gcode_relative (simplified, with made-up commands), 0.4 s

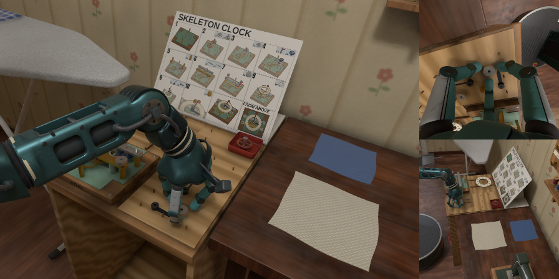R 435 -19 788, 0 0 -100, -92 39 0, 34, tips 0 -25 152, 22 13 153, -22 13 152. Base. Camera 169 -356 1263, 56 59 -58, 76 -64 9

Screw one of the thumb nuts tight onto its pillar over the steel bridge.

G91 G1 X-0.1 Y0.9 Z-4.2
